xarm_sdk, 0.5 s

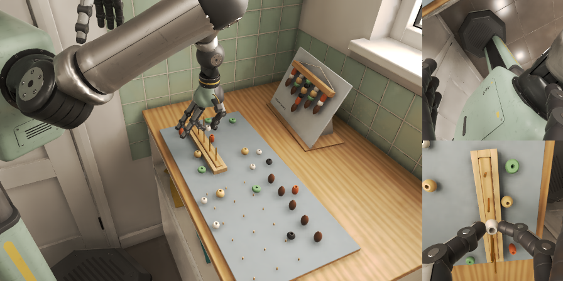R 473 -271 135, -3 1 -100, -89 45 3, 13, tips 0 -17 144, 23 90 140, 0 14 145, -23 90 140. L 226 -169 481, -22 3 -98, -82 -55 16, 126, tips 0 76 145, 23 -74 147, 0 -74 147, -23 -74 147. Camera -141 -803 728, 60 50 -63, 65 -76 1
right.set_servo_cartesian([472.6, -270.9, 135.1, 178.2, -0.1, -116.5])
right.set_gripper_position(86)
right.move_thumb(0.0, -16.9, 144.0)
right.move_index(23.0, 89.6, 139.7)
right.move_middle(0.0, 13.6, 145.2)
right.move_ring(-23.0, 89.6, 139.7)
left.set_servo_cartesian([226.5, -168.6, 481.0, 170.4, 8.2, -57.6])
left.set_gripper_position(850)
left.move_thumb(0.0, 75.7, 144.9)
left.move_index(23.0, -74.1, 146.5)
left.move_middle(0.0, -74.1, 146.5)
left.move_ring(-23.0, -74.1, 146.5)

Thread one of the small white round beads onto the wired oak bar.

right.set_servo_cartesian([472.2, -277.8, 124.0, 178.2, -0.1, -116.6])
right.set_gripper_position(0)
right.move_thumb(0.0, -10.2, 141.7)
right.move_index(23.0, 90.3, 139.4)
right.move_middle(0.0, 3.9, 141.6)
right.move_ring(-23.0, 90.3, 139.4)
left.set_servo_cartesian([226.6, -168.6, 481.0, 170.4, 8.2, -57.6])
